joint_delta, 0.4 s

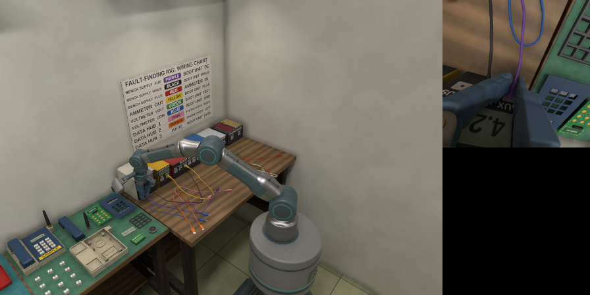R joints -25 50 61 -4 63 28, 694 296 38, 12 -1 -99, 3 100 0, 9. Torso joints 23. Base. Camera -455 1008 1087, 56 -66 -51, -77 -64 -1

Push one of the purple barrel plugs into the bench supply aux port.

R497491515499494503491 B500500500
